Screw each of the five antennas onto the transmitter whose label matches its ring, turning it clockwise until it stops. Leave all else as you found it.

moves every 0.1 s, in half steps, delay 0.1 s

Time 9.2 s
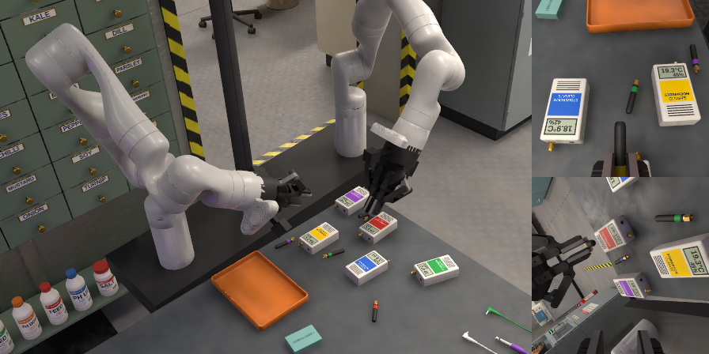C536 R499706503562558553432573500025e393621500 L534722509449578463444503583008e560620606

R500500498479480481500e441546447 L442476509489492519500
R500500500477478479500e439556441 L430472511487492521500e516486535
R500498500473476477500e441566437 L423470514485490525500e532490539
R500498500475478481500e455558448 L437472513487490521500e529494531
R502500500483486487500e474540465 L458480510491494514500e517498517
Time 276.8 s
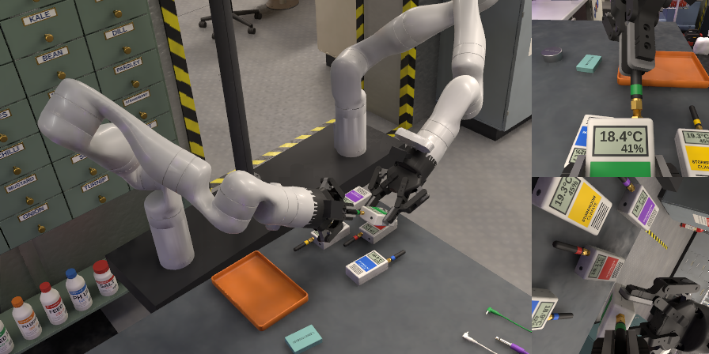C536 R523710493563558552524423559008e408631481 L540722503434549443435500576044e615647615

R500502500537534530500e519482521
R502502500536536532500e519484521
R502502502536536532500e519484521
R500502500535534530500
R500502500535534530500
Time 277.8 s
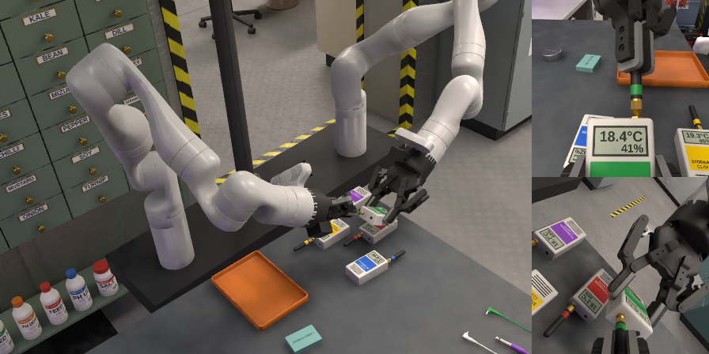C536 R523711493563558552578449463008e423621495 L539722503434549443435500576044e614647615

R502502500538538534500e550486540
R502502500538536532500e548490534
R500502500538536532500e546492532
R502502500538534532500e543494530
R500502502535534530500e541496528
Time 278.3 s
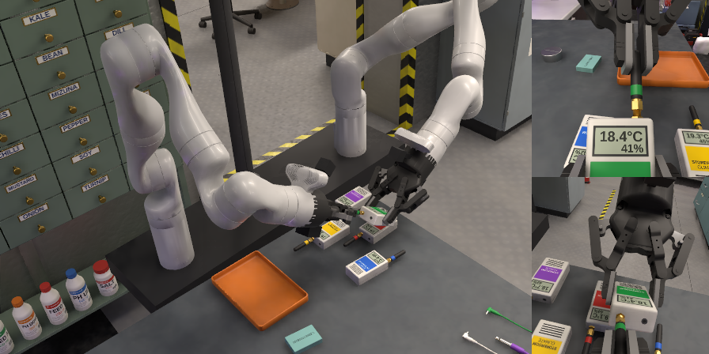C536 R523710493563558552567495426008e436619504 L539722503434549443435500576044e614647615

R502502500535534530500e541498526
R500502500535534530500e541500524
R502502500535534530500e541502522
R500502502537534530500e541504522
R500502500535534530500e543506522
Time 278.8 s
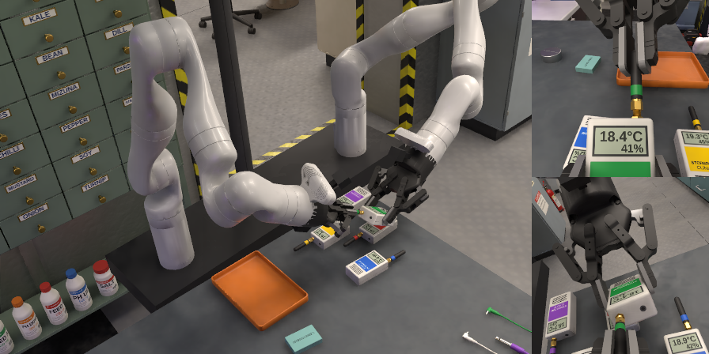C536 R523710493563558552534539414008e447619511 L539722503434549443435500576044e614647615

R502502500533532528500e541508520
R502502500533530526500e541510518
R500502500531530527500e541510518
R500502500531530527500e529508515
R502502500531530527500
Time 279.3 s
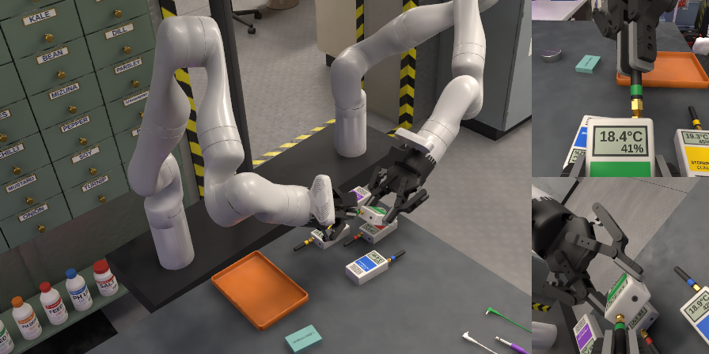C536 R523710493562559552494569428008e457621516 L539722503433549443435500576044e614647615

R502502500531530527500
R500500502531530525500
R500502500531530525500
R500502500531530527500
R500500500527526523500
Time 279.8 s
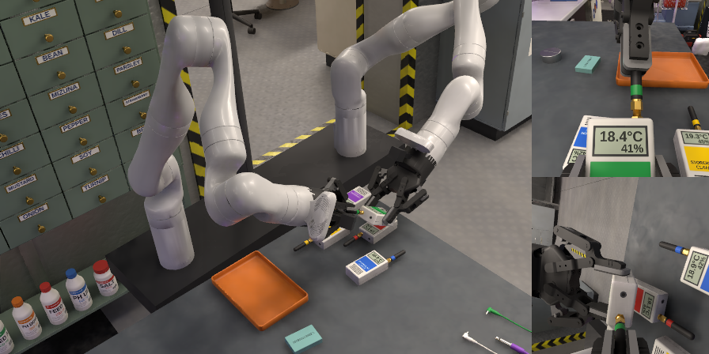C536 R523711493563558552461581456008e458622517 L539722503433549443435500576044e615647615

R500500500515514513500
R500502500504504504500
hold
hold
R502500500500500500511
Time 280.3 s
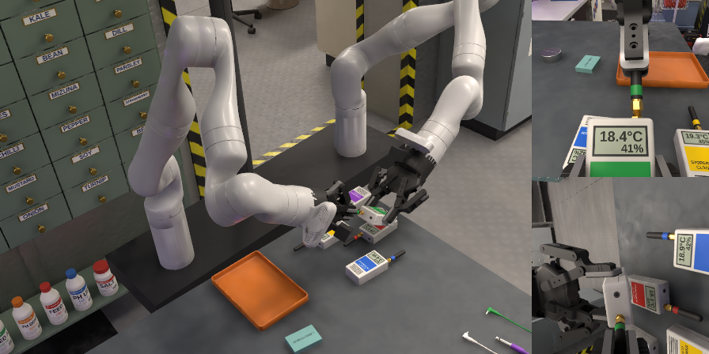C536 R523711493563558552448581472008e459622517 L539722503433549443435500576044e614647615

hold
hold
R500500502
hold
hold
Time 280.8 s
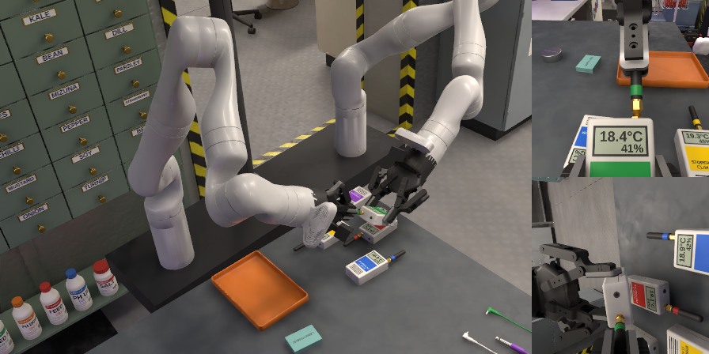C536 R523711493562558552448581472017e459622517 L539722503433549443435500576044e614647615

R500500500496496496500
R500500500483484487500
R500500498471474477500
R500500498467470472500e476492491
R498500500465468472500e459488482
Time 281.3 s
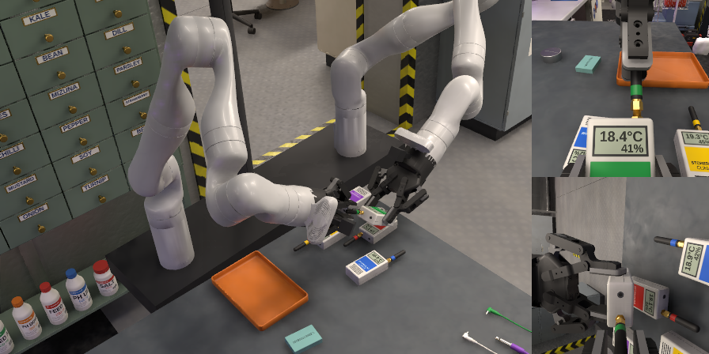C536 R523711493562558552463580453019e456621516 L539722503433549443435500576044e614647615

R498498500465466472500e455488480
R500498500463466470500e455490480
R500500498463466470500e457492478
R500498500463466470500e457494480
R498498500463466470500e459496480
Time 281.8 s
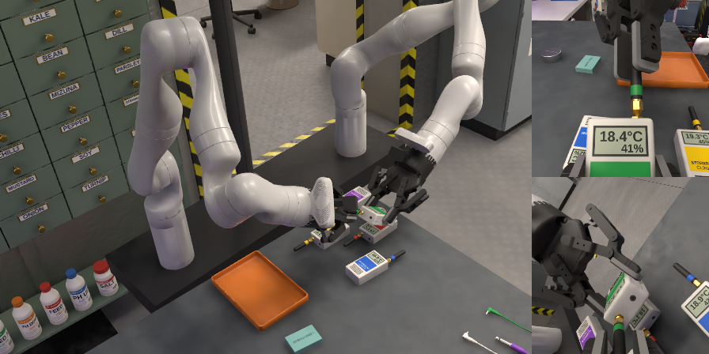C536 R523711493562558552502565424019e447619511 L539722503434549443435500576044e614647615

R498500500465466470500e459498478
R500500498465466470500e459500476
R500502500463466472500e459502476
R500500500463466470500e457502476
R500500500462466468500e457504474
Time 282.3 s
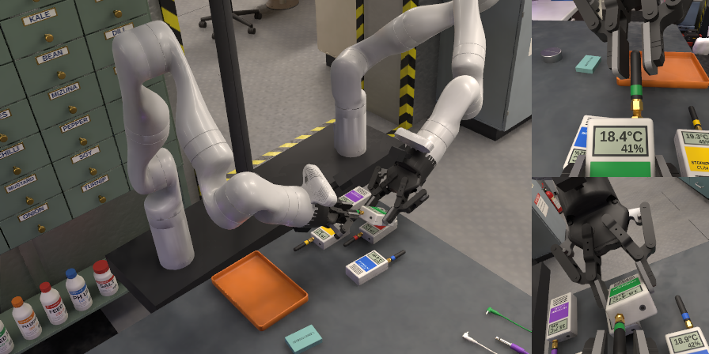C536 R523711493562559552548524416019e433619503 L539722503433549443435500576044e614647615

R498500498460464468500e455508470
R500498500460464468500e452510468
R500500498460464468500e450514464
R500500500458460466500e448520458
R500500500458460464500e446526455
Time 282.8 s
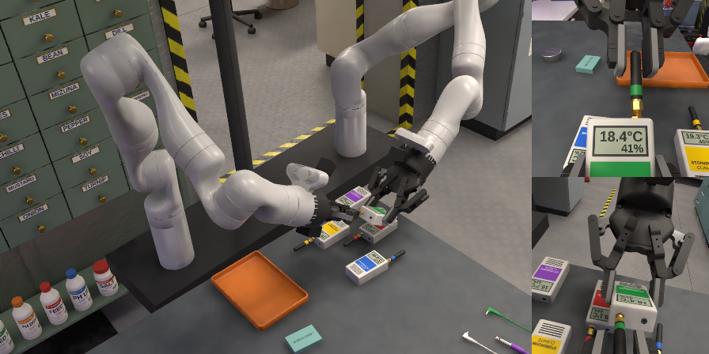C536 R523711493562559552573480435019e423621495 L539722503434549443435500576044e614647615

R500500500458462466500e446530453
R498500502460464468500e446534451
R500498500462464468500e456534458
R500500498462464468500e471526469
R502500500462464468500e479522477
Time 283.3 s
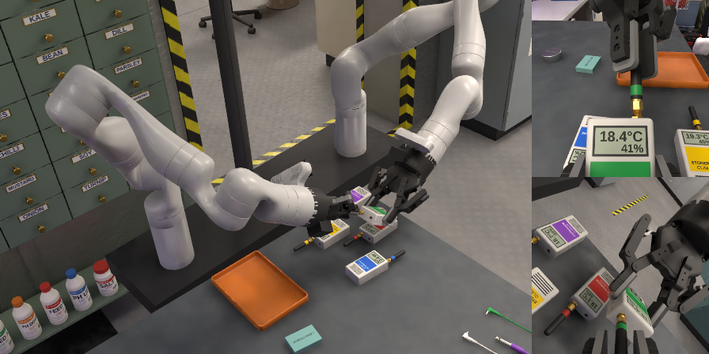C536 R523711493562559552574434486019e408631481 L539722503433549443435500576044e614647615

R500500502462464468500e481520479
R500500502460462468500e481522477
R500500500460462468500
R500500500458462466500
R500500500458462464500
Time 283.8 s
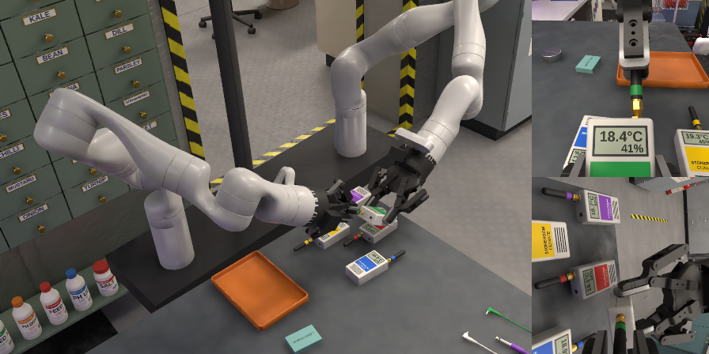C536 R523711493562559552545419537019e403637475 L539722503434549443435500576044e614647615

R500500502458460466500
R500500498458460466500
R500500502458460464500
R498502498456460464500
R500500502456460464500
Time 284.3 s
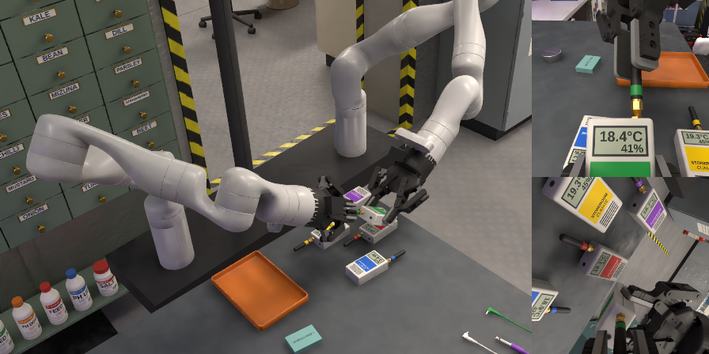C536 R523711493562558552496436577019e398646467 L539722503433549443435500576044e614647615

R500500500456458464500
R500500500454458464500
R500500500454458462500
R500500502454456462500e490552466
R500500498454458462500e492552468
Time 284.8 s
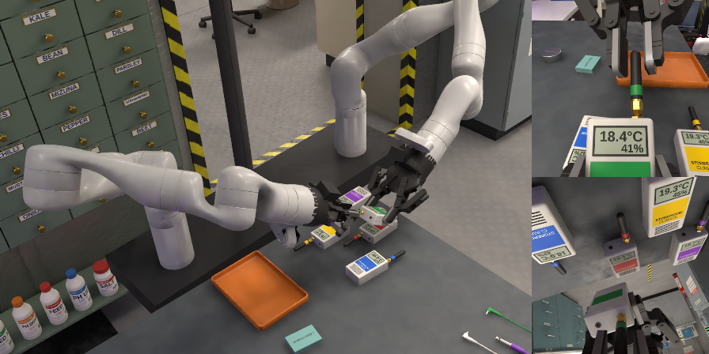C536 R523711493562559551446485583019e395657460 L539722503434549443435500576044e614647615

R502500500456458462500e497546474
R500502502456458464500e501544476
R500500500456458464500
R500498502456458464500
R500500500456460466500
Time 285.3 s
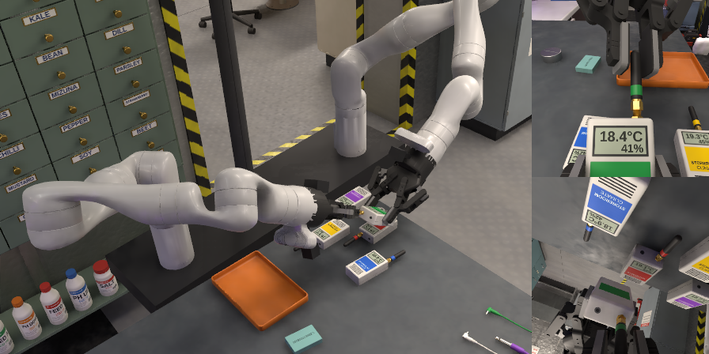C536 R523711493563558552423540549019e394670453 L539722503434549443435500576044e614647615

R500500500456460466500
R500502500458460466500
R502500500458462466500
R500500502458462466500
R500500502460462468500
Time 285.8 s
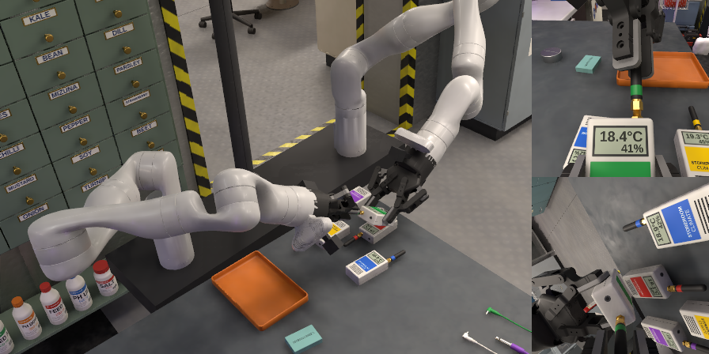C536 R523711493563558551434575495019e396682448 L539722503434549443435500576044e614647615

R500500500465466472500
R502498500469472475500
R500500500481484487500
hold
R500500500500500500500
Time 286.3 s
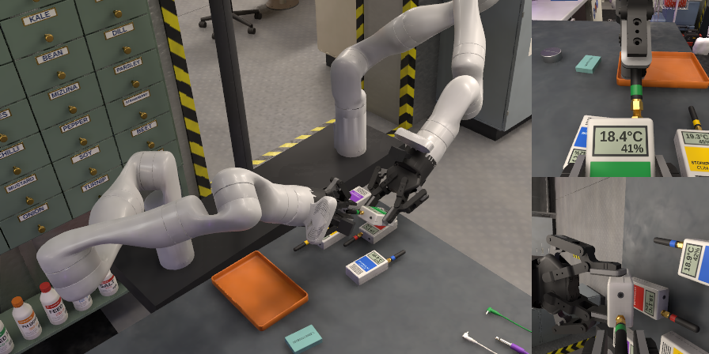C536 R523711493563559551457581460019e398688446 L539722503433549443435500576044e614647615

R500502500500500500481
hold
R500500500
hold
hold
hold
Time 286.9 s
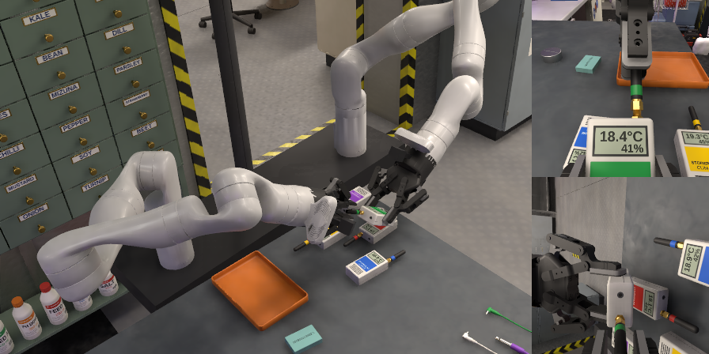C536 R523711493563559552457581461018e398688446 L539722503433549443435500576044e614647615

hold
hold
R500500500502502502500
R500500500515514511500
R500500500527526523500
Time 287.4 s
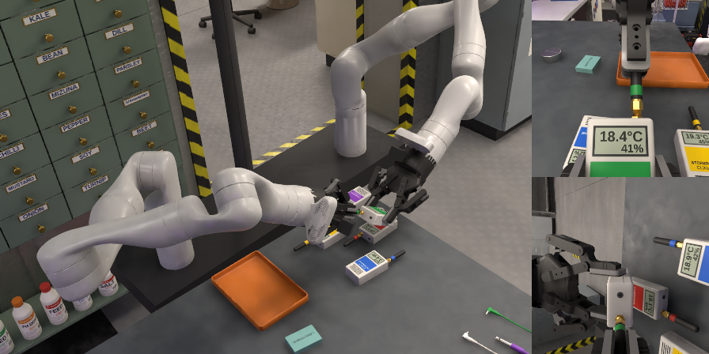C536 R523711493563558552452581467008e398687446 L539722503433549443435500576044e614647615

R500500500535532528500e487456515
R500500500540536532500
R500500500542540534500
R500498500542540536500
R500500500542540536500
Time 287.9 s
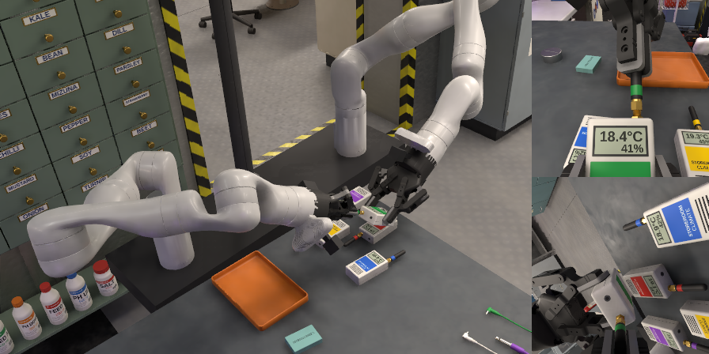C536 R523711493562558552425564518008e395674451 L539722503433549443435500576044e614647615

R500500500542540536500
R500500500542540536500
R500500500542542536500 L500500500
R500500500544542536500
R500500500544542536500
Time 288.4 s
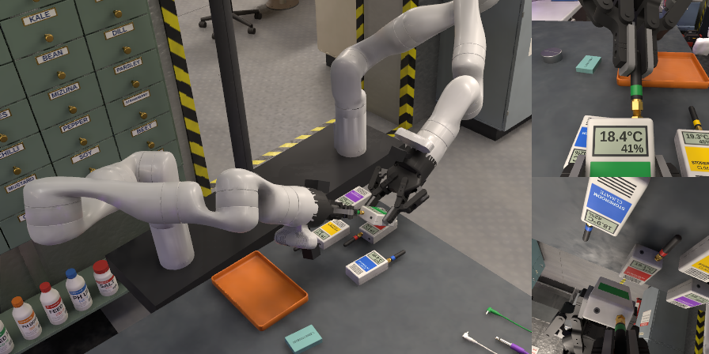C536 R523711493562558552427518566008e395662457 L539722503433548443435500576044e615647615

R500498500544544538500
R500498500544544538500
R500500500544544538500
R500500500546542538500
R500498500544542538500
